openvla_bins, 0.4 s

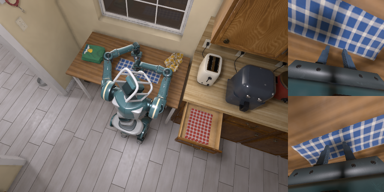R -56 -250 1625, 2 22 97, -90 -43 11, 39. L -74 -393 1693, 1 45 89, -97 -22 12, 39. Base. Camera 2278, 2 -42 -91

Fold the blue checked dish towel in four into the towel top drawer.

106 120 147 123 128 112 92 153 134 141 121 130 149 89 128 128 128
